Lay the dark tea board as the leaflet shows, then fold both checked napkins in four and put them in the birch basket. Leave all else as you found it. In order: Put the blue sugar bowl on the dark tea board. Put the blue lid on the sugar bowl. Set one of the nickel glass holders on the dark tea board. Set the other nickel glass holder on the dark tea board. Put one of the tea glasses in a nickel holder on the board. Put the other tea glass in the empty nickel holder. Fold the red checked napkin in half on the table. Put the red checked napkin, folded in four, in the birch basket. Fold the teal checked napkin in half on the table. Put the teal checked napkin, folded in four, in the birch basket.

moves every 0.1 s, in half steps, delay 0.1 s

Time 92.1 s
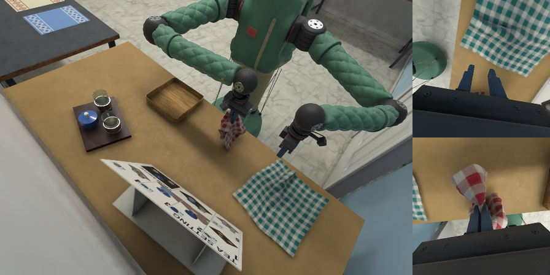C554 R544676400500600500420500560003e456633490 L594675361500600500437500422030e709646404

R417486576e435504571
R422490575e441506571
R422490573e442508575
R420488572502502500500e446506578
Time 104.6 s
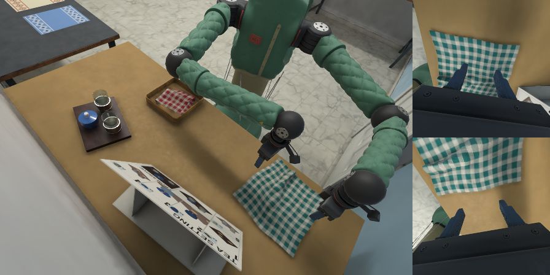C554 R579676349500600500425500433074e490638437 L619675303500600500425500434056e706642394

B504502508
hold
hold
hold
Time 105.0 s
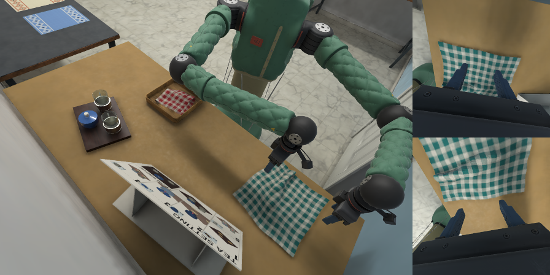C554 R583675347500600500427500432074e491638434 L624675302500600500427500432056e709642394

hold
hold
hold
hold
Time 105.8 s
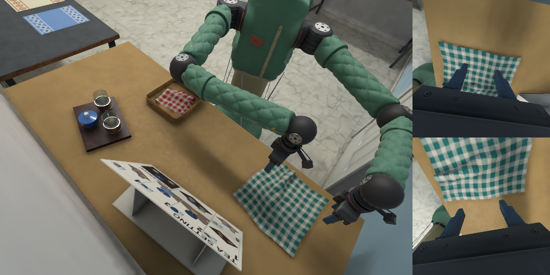C554 R583675347500600500427500432074e492639434 L624675302500600500427500432056e708642394

R490568508500508500500 L497568503
R486588507500510500500 L495590503500496500500
R486600507500510500500e499558506 L495604505
R490598508500508500500e503554505 L497602505500496500500
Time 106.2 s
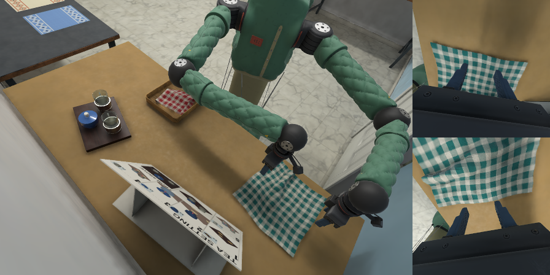C554 R581689348500600500423500436056e490647436 L624689302500600500428500431056e709648395

R496574507 L499576504
R499550506 L499552504
R500530502 L499528504
R498516502 L499516504
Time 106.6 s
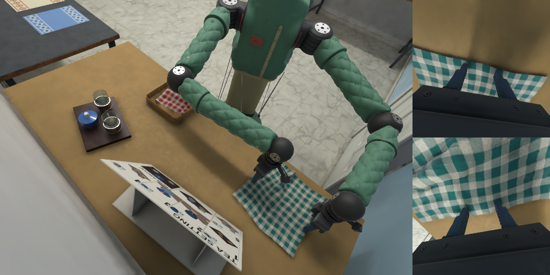C554 R580707349500600500421500438056e488655437 L624707302500600500429500430056e709656396

R498508502 L500506502
hold
R500504502
hold
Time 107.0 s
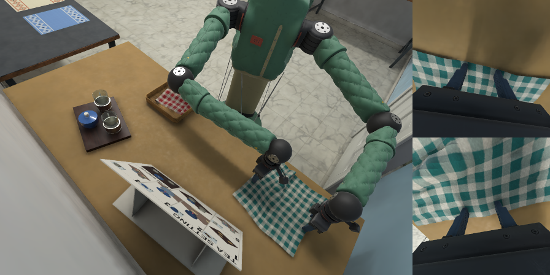C554 R580709349500600500421500438056e489657437 L624709302500600500429500430056e709657396

hold
R495504503500498500500
R493504505500494500500
R486504507500488500500
R484504509500486500500
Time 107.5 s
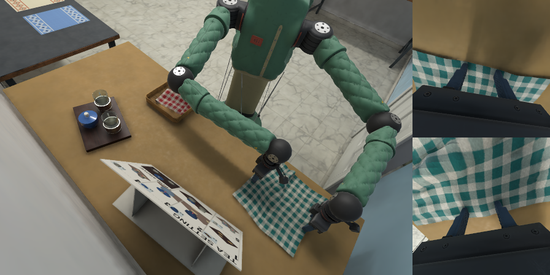C554 R579709349500600500422500437056e488657437 L624709302500600500429500430056e709657396

R484504507500488500500
R488504506500492500500
hold
R495504503
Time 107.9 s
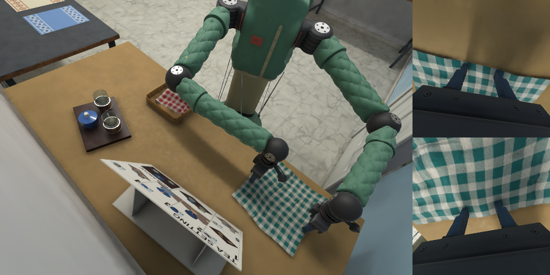C554 R577709350500600500428500430056e486657439 L624709302500600500429500430056e709657396

hold
hold
R497504503500500500490 L500502502500500500490
R495504503500500500490 L500502500500500500490
R495504503500500500490 L500502500500500500490
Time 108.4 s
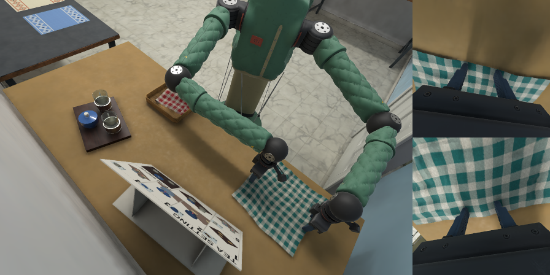C554 R576709350500600500428500430046e486657439 L624709302500600500429500430047e709657396

R497504503500500500490 L500502502500500500490
R499504504500500500490 L500502502500500500490
R499504504500500500490 L500502502500500500490
R499504504500500500490 L499502504500500500490
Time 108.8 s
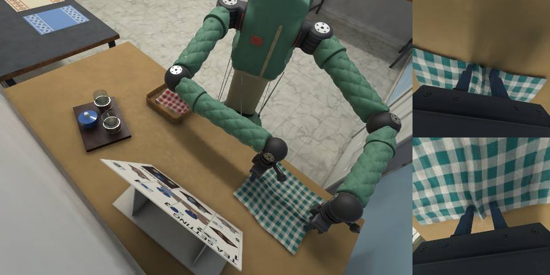C554 R576709350500600500428500430027e485657439 L624709302500600500429500430027e709657396

R499504504500500500490 L499502504500500500490
R499504504500500500490 L500502502500500500490
R500504502500500500491 L500502502500500500491
R500504502500500500492 L500500502500500500492
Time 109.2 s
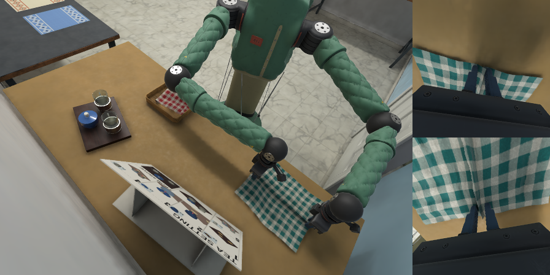C554 R576709350500600500428500430008e485657439 L624709302500600500429500430008e709657396

R499502504500500500495 L500500502500500500495
R499496504 L499494504
R500486502 L499484504
R500470502 L500468502
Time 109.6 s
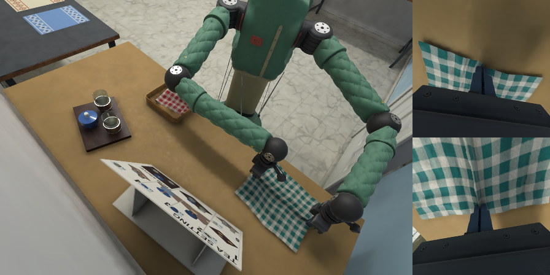C554 R576708350500600500428500430002e485657439 L624709302500600500429500430002e709657396

R499456504e510480492 L500454502
R499456506 L499454506
R499464504 L499464504498500500490
R500480502 L500478502
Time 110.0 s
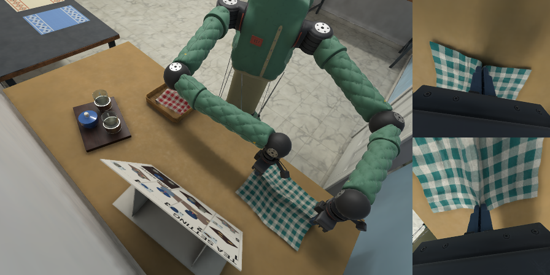C554 R576701350500600500428500430002e485652438 L624701302499600500429500430002e710654396

hold
hold
hold
hold
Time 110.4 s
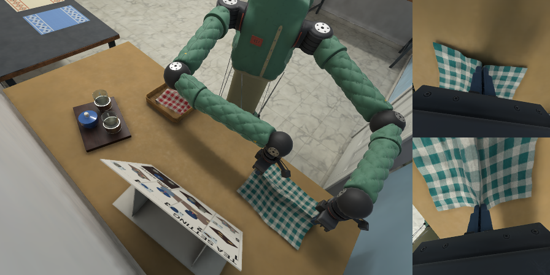C554 R576700350500600500428500430002e485651438 L624700302500600500429500430002e710653396

R496486501 L496484501
R492472498 L493470496
R487450493 L487450493
R484432488 L484434488
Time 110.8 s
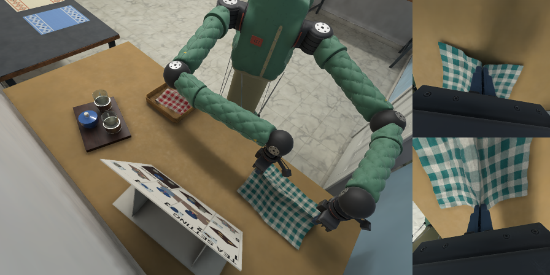C554 R575696350500600500428500430002e485650438 L623696301500600500429500430002e709652395

R483420486 L483420486
R485420486e517460489 L483418486
R488422491e517458489 L488420491
R496432499 L496432499
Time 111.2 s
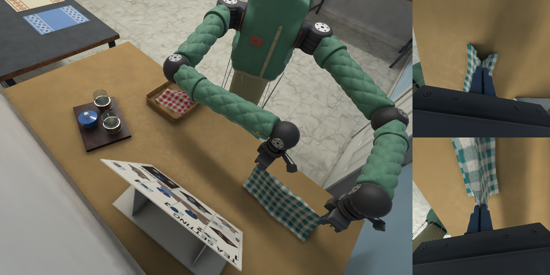C554 R572680346500600500428500430002e485642437 L619680298500600500429500430002e703645392

R513470515 L513470517
R529510533500500502500 L529508533
R543532545492500508500 L543530545492500508500
R548532550484500517500 L546534549484500517500
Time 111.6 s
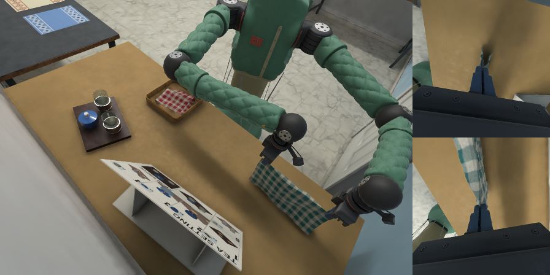C554 R576676350499600499428498430002e486638437 L623676302499600499429499430002e707643394

R551534555479500522500 L552536553479500522500
R548536552478500524500 L548534552478500524500
R544544551479500522500 L546544551478500524500
R545550547479498522500 L544550549478500524500
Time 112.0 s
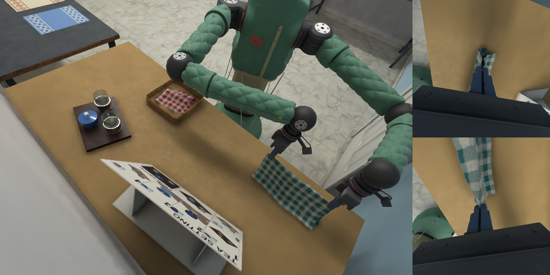C554 R587685361482597483431476432002e488639436 L634684312483597483431476432002e731650406

R543556545479500522500e543504483 L545556547479500522500e550524540
R541556544481500520500 L544556543481500520500e578522573
R538554541484500517500 L538556541481502520500e569516569
R535552537485500513500 L534552539484502517500
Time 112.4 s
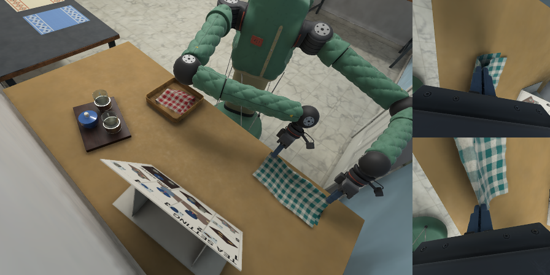C554 R597699371467589468437454438002e497639432 L645698323467589467437454438002e755655427

R523538526490500510500 L522538528490500510500
R511522517494500507500 L513522515494500507500
R504510509 L504510509
hold
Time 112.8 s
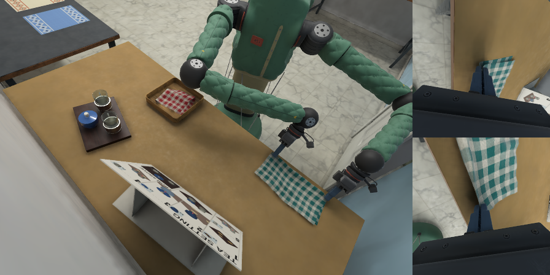C554 R601705375462585463440447440002e501641431 L648705326462585463439447441002e761656433

hold
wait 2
R500496502498500500528 L500496502500500500528
hold
hold
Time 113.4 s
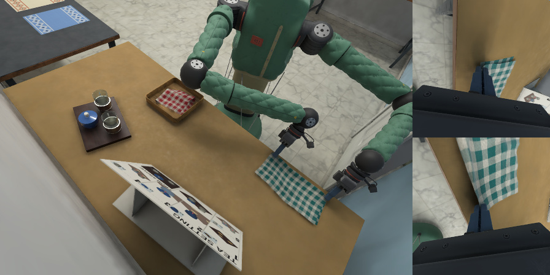C554 R601705375462585463440447441002e502642431 L649705327462585463439447441002e761656434

hold
hold
hold
R501496504 L500494502
R508486512 L508484510
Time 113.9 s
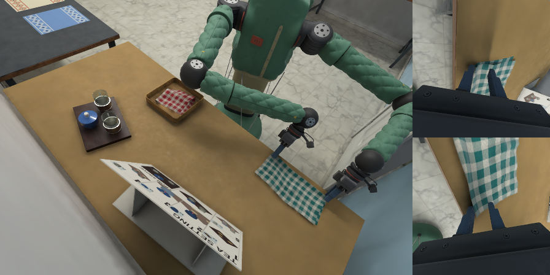C554 R601705375462585463440447441030e502642431 L649705327462585463439447441030e761656434

R516472520500502500500e520468492 L516470520e500500502
R523452526501512496500e529430490 L523442526506500493500e505484503
R523436526500526490500e530418492 L524422522513500487500e493476486
R515438514500542482500e523432497 L517414489521500478500
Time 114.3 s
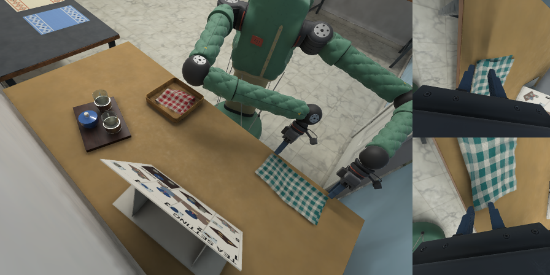C554 R604700378462585464437448443030e505633430 L652699330464586465438449440030e764653436

R507446497501554478500e521450499 L505424452527500471500
R505452479499560475500e519484496 L495438423527500471500
R511458468499560475500e518516494 L496452409527500471500
R518466457499560475500e527530490 L498458407527500473500
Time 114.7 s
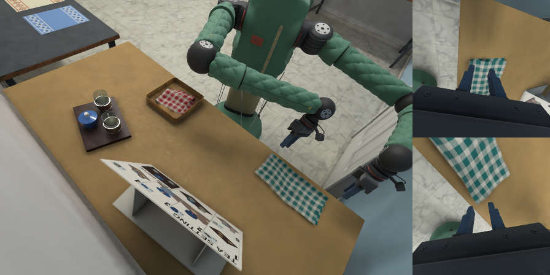C554 R607688377464591478413459471030e508621430 L654684321480596480431472433030e751650422

R522470448499558475500e536530488 L497460415522500474500
R523474444499558477500 L498468436517500481500
R523474442499558477500 L499478461511500486500
R525476442499558475500 L500486482
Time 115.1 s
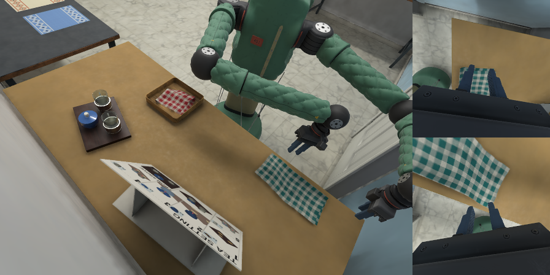C554 R612682366475596492404476513030e513626428 L654676303496600498429496430030e730645405

R523478442499558475500
R521478441497558477500e541522491
R523478446497554479500e543516491
R516482456498542483500e536516494
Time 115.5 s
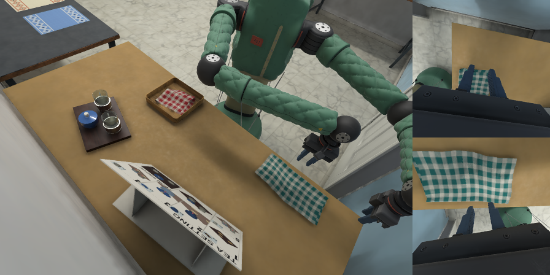C554 R617678352490600500416492554030e519631426 L654675300499600500428500430030e726643403

R508488473499526487500
R505490489499512494500
hold
hold
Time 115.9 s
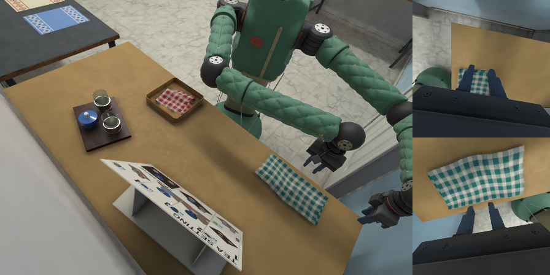C554 R619675345500600501430499571030e522632426 L654675300500600500428500430030e726644403

hold
R494510501498500500540
R491526496498498500540
R484552488500498500540
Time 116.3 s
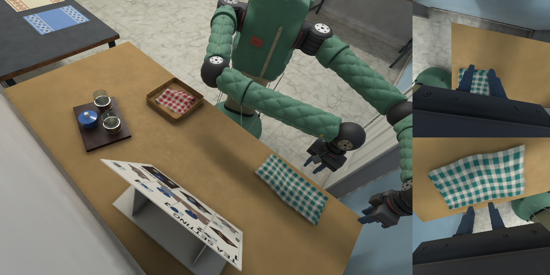C554 R619676345500600500430500571031e522633426 L654675300500600500428500430030e726644403

R479570483500498500540
R477584483500498500530e510552500
R477586485e512552501
R482582490e516552500
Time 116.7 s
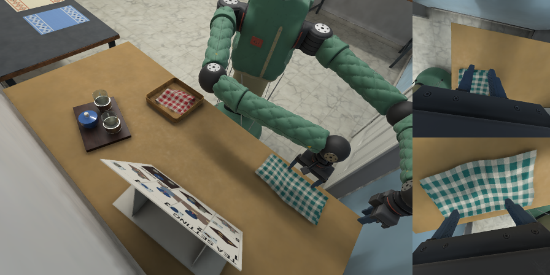C554 R615694341500600500429500570100e520643426 L654675300500600500428500430030e726644403

R491568496e518546500
R496548499e521534499
R498524500
R500514502
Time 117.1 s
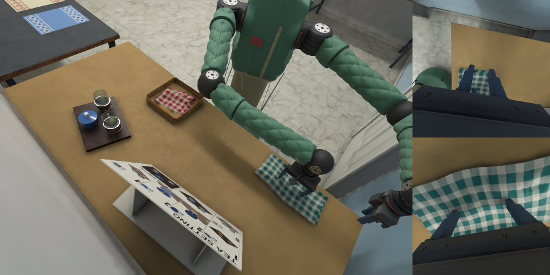C554 R613707339500600500429499570100e520649426 L654675300500600500428500430030e726644403

R499512504
hold
R499508504
hold
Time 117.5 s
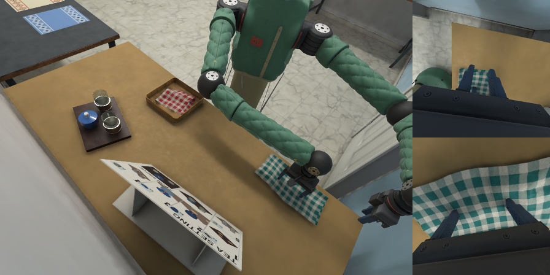C554 R613709339500600500429500570100e520650427 L654675301500600500428500430030e726644403

hold
R499508504500498500490
R501508506500498500490
R499508506500500500490
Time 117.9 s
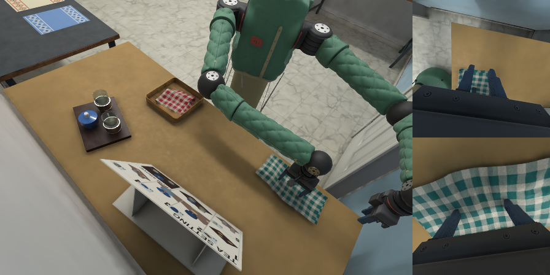C554 R613709339500600500428500570091e520650427 L654675300500600500428500430030e726644403

R499508504500500500490
R499508504500500500490
R499508504500500500490
R499508504500500500490
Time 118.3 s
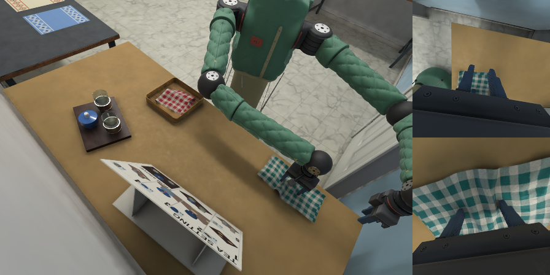C554 R613709339500600500428500570071e520650427 L654675300500600500428500430030e726644403

R499508504500500500490
R499508504500500500490
R499508504500500500490
R497508503500500500490
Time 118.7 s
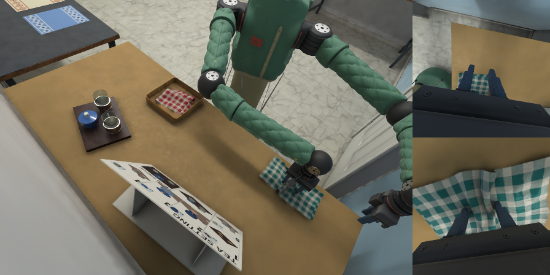C554 R613709339500600500428500570053e520650427 L654675300500600500428500430030e726644403

R497508503500500500490
R497508503500500500490
R500508502500500500490
R500506502500500500490
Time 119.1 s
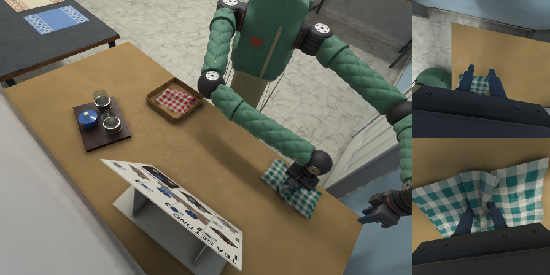C554 R613709339500600500428500570033e520650427 L654675300500600500428500430030e726644403

R499506504500500500490
R497498503500500500490
R497488503500500500490
R499470504500500500492
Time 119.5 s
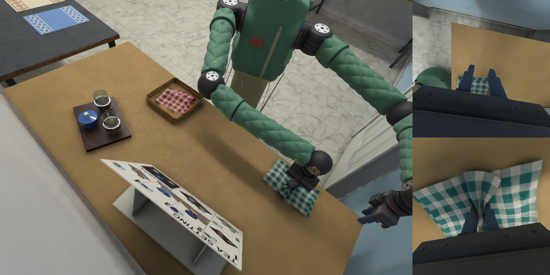C554 R613708339500600500428500570014e520650427 L654675300500600500428500430030e726644403

R499456504500500500493
R499456504
R499464504500500500495e517486498
R500478502
